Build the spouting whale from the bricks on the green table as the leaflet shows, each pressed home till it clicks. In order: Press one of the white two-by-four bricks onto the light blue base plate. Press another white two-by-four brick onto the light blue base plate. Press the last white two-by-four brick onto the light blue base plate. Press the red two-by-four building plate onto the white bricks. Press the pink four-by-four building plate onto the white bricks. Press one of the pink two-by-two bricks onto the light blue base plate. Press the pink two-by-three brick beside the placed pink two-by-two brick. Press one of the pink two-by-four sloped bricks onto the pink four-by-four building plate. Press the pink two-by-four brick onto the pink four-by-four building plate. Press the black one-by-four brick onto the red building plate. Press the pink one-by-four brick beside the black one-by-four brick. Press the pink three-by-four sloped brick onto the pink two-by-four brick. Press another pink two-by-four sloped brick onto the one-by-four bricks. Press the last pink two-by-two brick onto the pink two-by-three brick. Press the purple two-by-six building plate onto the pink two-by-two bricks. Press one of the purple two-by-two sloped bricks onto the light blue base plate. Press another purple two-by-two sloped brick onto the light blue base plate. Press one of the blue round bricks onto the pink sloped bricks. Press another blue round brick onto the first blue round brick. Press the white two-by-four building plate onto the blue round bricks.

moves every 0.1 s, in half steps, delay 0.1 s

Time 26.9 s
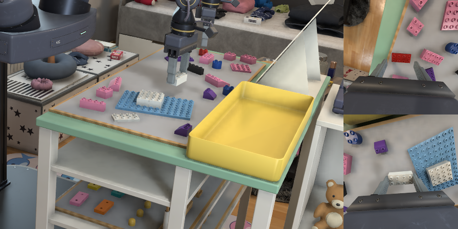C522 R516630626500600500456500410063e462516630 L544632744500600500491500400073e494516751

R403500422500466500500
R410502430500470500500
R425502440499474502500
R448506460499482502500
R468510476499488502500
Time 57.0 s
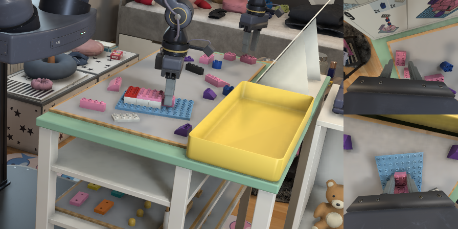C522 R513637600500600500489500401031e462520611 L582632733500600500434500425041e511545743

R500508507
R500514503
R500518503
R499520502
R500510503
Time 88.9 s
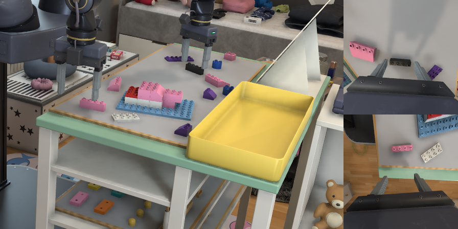C522 R459627566500600500597500476074e418502581 L533636685500600500426500568073e504525738

L499518502500500500460
L499510502500500500460
L500504503500500500460
hold
L500502503500500500460
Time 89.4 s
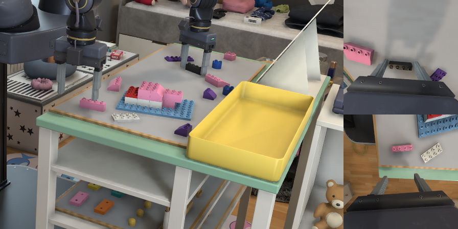C522 R459627566500600500597500476074e417503581 L533640685500600500426500568068e506528738

L500502503500500500490
L499500502498502499490
L498486499498502499490
L496470495500502500500
L488444479500506500500
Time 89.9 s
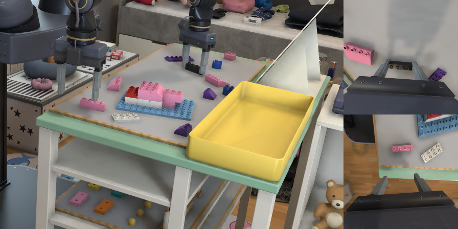C522 R459627566500600500597500476074e417503581 L533639685500600500427500568062e505527738

L478428462499514502500
L464434437499522502500
L454458417502528501500
L446480401500532500500
L444496397500534500500
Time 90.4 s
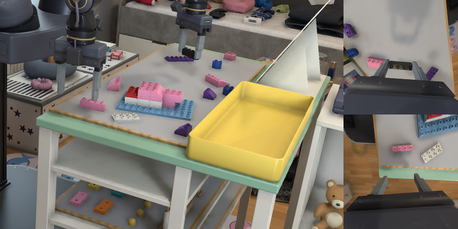C522 R458627567500600500597500476074e417503581 L526624672500600500438500578062e502520733

L442502393499536502500
L440502389500538500500e511526394
L442500393498536499500
L440502392498536499500
L442502393499536502500
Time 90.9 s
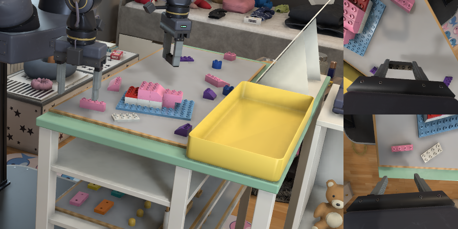C522 R459627566500600500597500476074e418502581 L511623643500600501466500594062e504524713

L442502393499536502500
L440500392498536499500
L441500395498536499500
L450502409498530499500
L460504429499524502500
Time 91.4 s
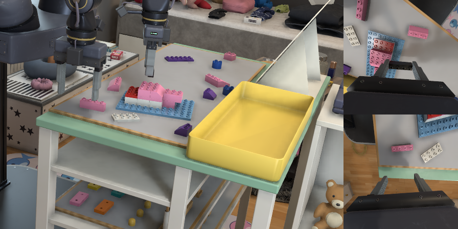C522 R458627566500600500597500476074e418502581 L497623615500600500497500600062e500531689

L471508452497518500500e471540427
L481510471498512499500e477536444
L493508490
L497502498
hold
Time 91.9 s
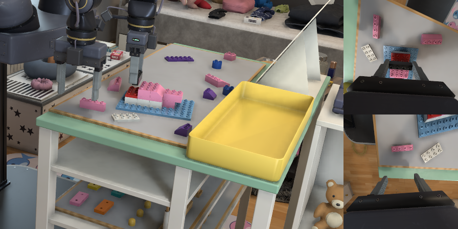C522 R459627566500600500597500476074e417502581 L490625602500600500512500599062e497536679

hold
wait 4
L501500506
hold
hold
hold
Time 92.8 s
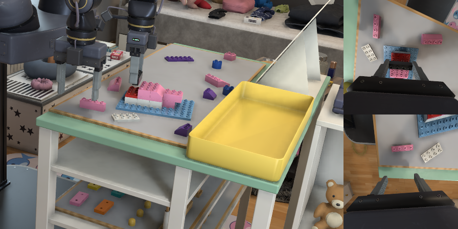C522 R458627566500600500597500476074e417502581 L490625602500600500511500599062e497536679

L499520502
L499538502
L500536503
L505518504
L505508506
hold
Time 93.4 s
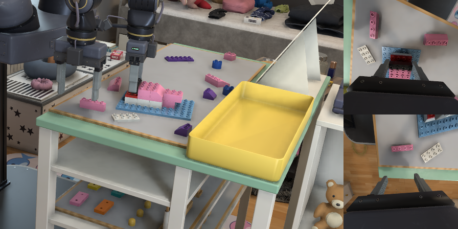C522 R459627566500600500597500476074e417502581 L491630602500600500511500599062e497539678

L500500503
L498502499
L497508500
L496514505
L497520508
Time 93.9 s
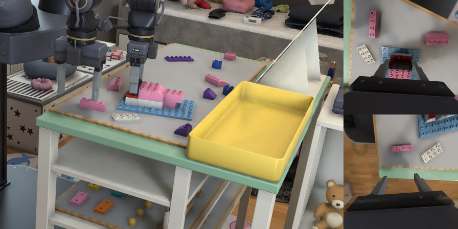C522 R458627566500600500597500476074e417502581 L491631602500600500511500599062e497540677

L497520508
L497510508
L497502508
hold
L496502505
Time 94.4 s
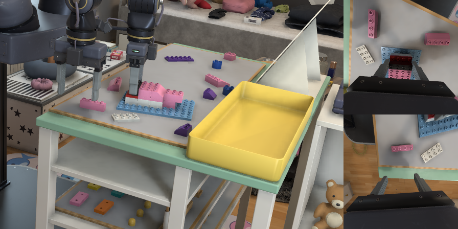C522 R459627566500600500597500476074e418503581 L491632602501600500511500599062e497540677

hold
hold
L498502503499500502514
L499502504499500502507
hold
L500500503500500500500
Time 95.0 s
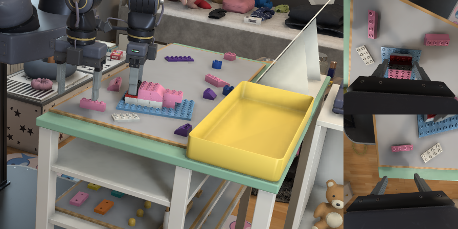C522 R458627566500600500597500476074e417502581 L491632603500600500511500599075e497540678

hold
hold
R501502506 L498498503
R503502510 L499486504
R505502516 L499474504
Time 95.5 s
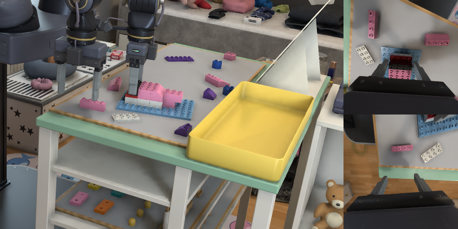C522 R459627567500600500597500476074e417502581 L490631602500600500511500599069e497540678

R510500530 L504468508500498500500
R515502543 L509470514500496500504
R520508554 L526482529500492500500
R523514564 L542494548500486500500
R524518559e535510506 L564500569500478500500
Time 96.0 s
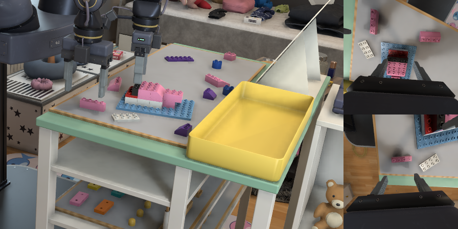C522 R462628575500600500597500476074e421502583 L494625606500600500507500600073e498536681

R518520550500502500500e533514502 L579502582500474500500
R513518537e522514494 L587502591500470500500
R505514524e508514486 L588502594500470500500
Re497512483 L588504594500470500500
R500502507 L589508595500470500500
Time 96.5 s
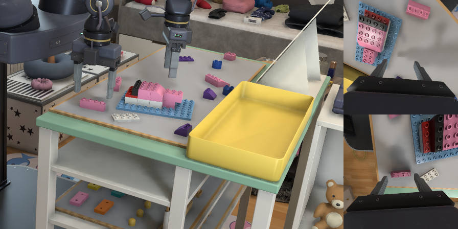C522 R466632585500600500597500475074e430503588 L515625627500600500483500599073e505532699

L588514594500470500500e517512542
L589518595500470500500
L587522591500470500500
L587522591500470500500
L574520581500474500500
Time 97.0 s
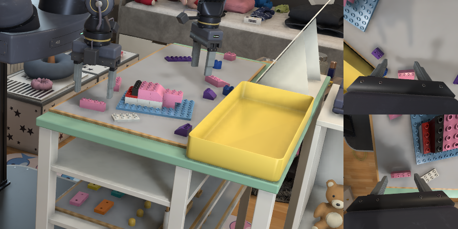C522 R466632585500600500597500475074e431503588 L538629651500600500457500590073e509534716

L561516566500478500500
L543512546501486498500
L526508529501492498500
L511504515
hold
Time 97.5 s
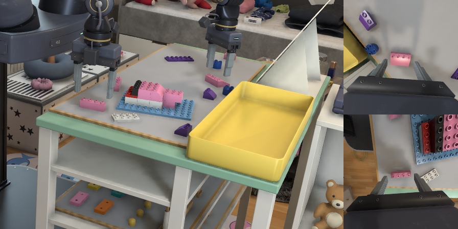C522 R466632585500600500597500475074e431503588 L550632664500600500444500583073e511537723

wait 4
R501502506 L499502502
hold
hold
R499502504 L499502502
hold
R499504504
R498512499
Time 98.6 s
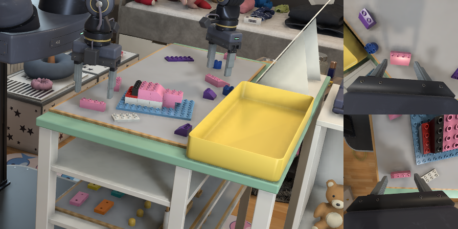C522 R466632585500600500597500476074e431503588 L550632664500600500444500583073e511537724

R496522495499500502500
R496530495
R497534500
R499528504
R499518504498498499460
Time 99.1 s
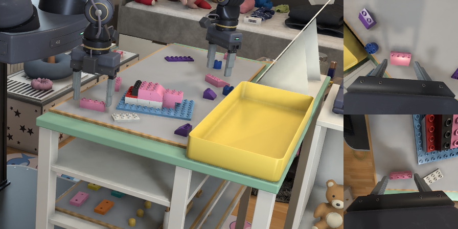C522 R465637583499600500597501475074e435507587 L550632664500600500444500583073e511537724

R499508504498498499460
R498504506500500500460
hold
R500502503500500500460
R500500503500500500490
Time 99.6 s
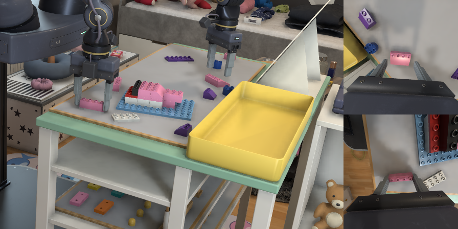C522 R465640584500600500597500476063e437508587 L550632664500600500444500583073e511537724

R499498504500500500490
R501486506500502500490
R503470510500508500500
R513446517500524500500
R521430525500542500500
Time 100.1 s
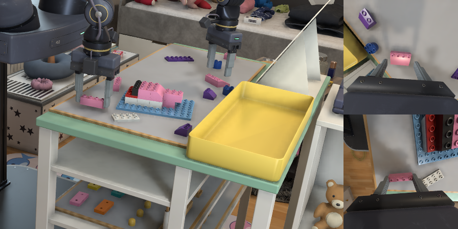C522 R466637584500600500596500474063e435506587 L550632664500600500444500583073e511537724

R531438532500562500500
R536460539499574502500
R541484542499580502500
R541496542500580500500
R539502541501582498500
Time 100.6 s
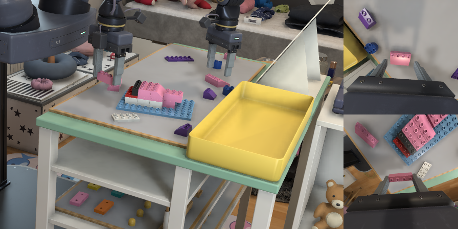C522 R474624591499600499568500427063e433499597 L550632664500600500444500583073e511537724

R539502541501582498500
R539502541500578500500
R537500537500572500500
R528504530500554500500
R516510519500534500500
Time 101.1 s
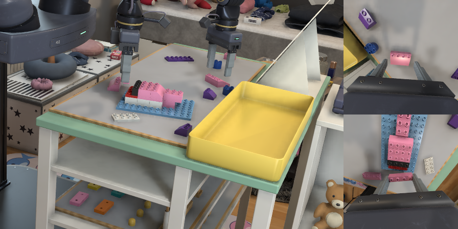C522 R484624601500600500505500400063e442500609 L550632664500600500444500583073e511537724

R507508510500516500500
R501504506500506500500
hold
hold
hold
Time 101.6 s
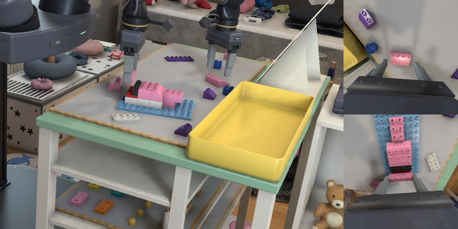C522 R486625603500600500488500401063e444501612 L550632664500600500444500583073e511537723

R500500503
R500510503
R502530501
R502538501
R504526501
R504512501
R503504500
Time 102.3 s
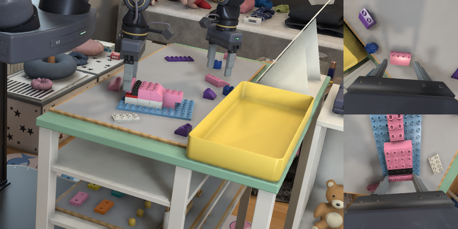C522 R487630603499600500489500401063e449504612 L550632664500600500444500583073e511537724

hold
R500502507
R500504507
R498510506
R496516502
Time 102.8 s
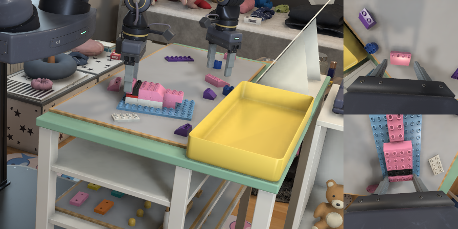C522 R487631603500600500488500401063e449505612 L550632664500600500444500583073e511537724

R496518502
R496512502
R496506502
R498502503
hold
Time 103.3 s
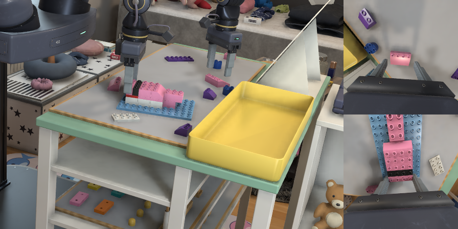C522 R487632603500600500489500401063e449505612 L550632664500600500444500583073e511537723

hold
L500510500
L502522501497502500500
L502532501
L500534503
L499528502
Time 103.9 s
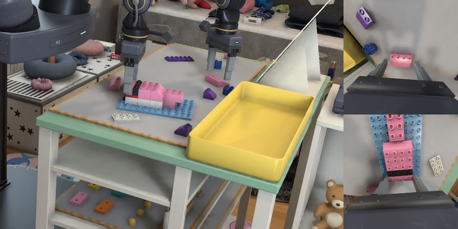C522 R487632603500600500489500401063e449505612 L551636663500600499445500583073e512540723

R499502502500500500514 L499518502500500500460
R499502502500500500507 L500508503500500500460
L500504503500500500460
hold
hold
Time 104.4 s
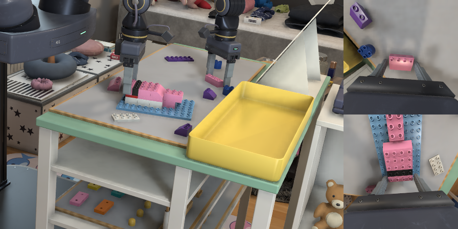C522 R487632603500600500489500401076e449505611 L551639663500600499445500583073e513542722

L499500502500500500490
R499498504 L499498502500500500490
R499486504 L497486500500500500490
R498474503 L494470495498502499500e495484484
R493468500 L483444483498506499500e489468482
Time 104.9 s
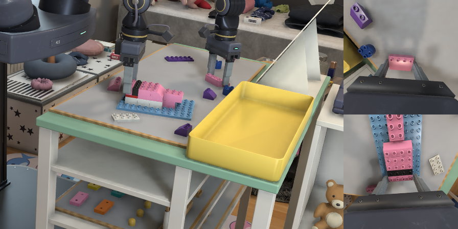C522 R487631603500600500489500401070e449504612 L551639663499600500445500583062e513541722

R485472494500498500504 L469428468500512500500e484460471
R463484483500496500500 L451436445500518500500
R439496468500496500500 L437460430500524500500
R414504452499494502500 L427482417500528500500
R398506446499494502500 L422494411500530500500
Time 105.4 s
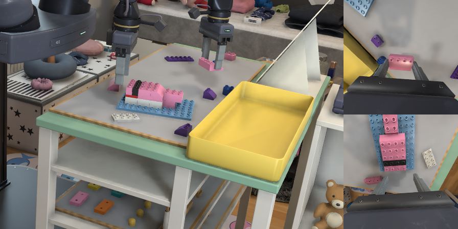C522 R479625599500600500491500400070e440499608 L541624652500600499456501590062e509533719

R396510446500492500500 L418500405499532502500
R413510456500494500500 L420502407499530502500
R440508471 L421502408500530500500
R461506482499498502500 L418502405500530500500e473524394
R480504493 L420500409498530499500e469528396
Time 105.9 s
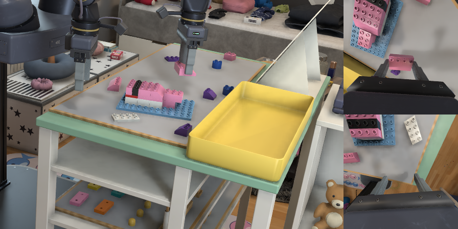C522 R457627586500600501496501400074e428496599 L521623627500600500482500598062e506533701

L422502411497530500500
L431502422499526502500
L443504436500522500500
L461506459498516499500
L476506475498510499500
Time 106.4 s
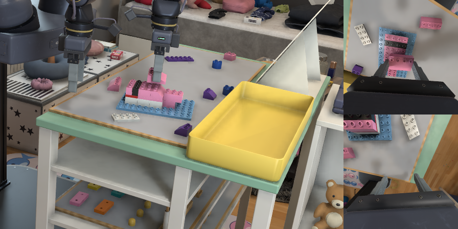C522 R455627584500600500496500400074e427496598 L503623605499600500506500600062e500538683

R501500506 L490504490
L496502499
hold
hold
hold
hold
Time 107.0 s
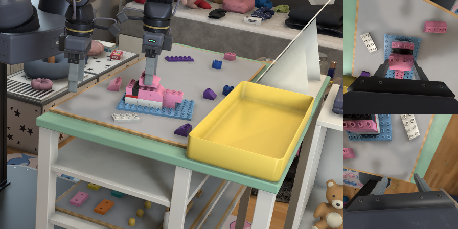C522 R455627584500600500496500400074e427496598 L500624601500600500510500599062e498539679

hold
hold
L501500506
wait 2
L498502503
L498504503
L500506503500502500500
L502510504
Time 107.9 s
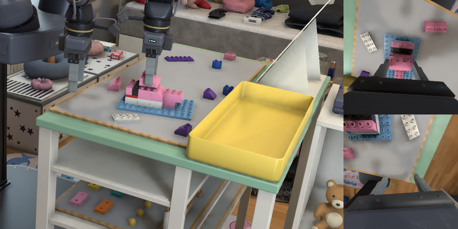C522 R455627584500600500496500400074e427496598 L500624601500600500510500599062e498539680

L501510506
L500510507
hold
L501504506
L503504502
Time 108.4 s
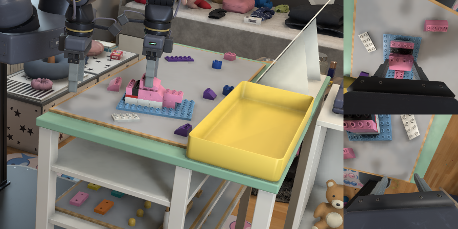C522 R455627584500600500496500400074e427496598 L500626602500600500511501599062e498540679

L502504501
L494504501
L492510504
L495522506
L499532509
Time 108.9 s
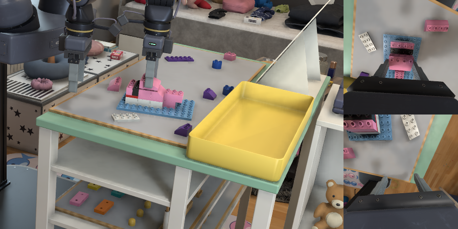C522 R455627584500600500496500400074e427496598 L500626601500600500511500599062e498540679

L499542509
L497546510
hold
L499530509
L500512507
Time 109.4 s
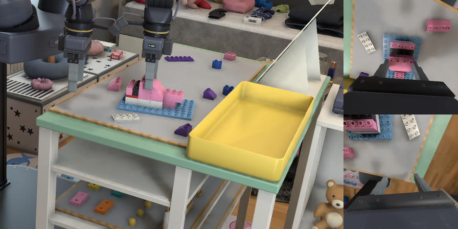C522 R454627584500600500496500400074e428496598 L500627601500600499511501599063e498540679

L500502507
L500500507
L498500506
hold
hold
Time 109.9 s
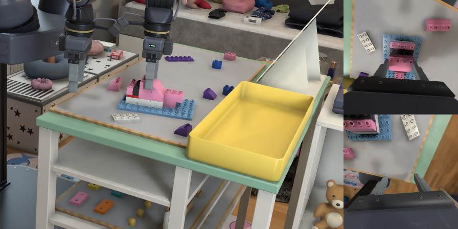C522 R455627584500600500496500400074e427496598 L500627602500600499511501599063e498540679

L498500503502500501500
L499500504502500501514
L499502504502500501507
hold
hold
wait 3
